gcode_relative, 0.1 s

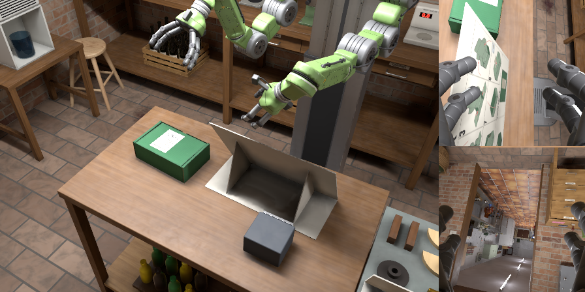R 600 -321 440, 77 -16 -62, 8 98 -16, 124, tips 18 -70 147, 18 70 147, -18 70 147, -18 -70 146. L 571 -29 325, -20 -63 -75, -95 -6 30, 74, tips 19 45 147, 18 -45 146, -18 -44 146, -18 45 146. Base. Camera 1455 425 1071, -62 -41 -67, -55 84 -1

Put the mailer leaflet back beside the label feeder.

T1 G91 G1 X0.4 Y0.2 Z-0.1 A0.0 B0.0 C0.0 S123.8
T2 G91 G1 X0.3 Y0.2 Z-0.1 A0.0 B0.0 C0.0 S73.9
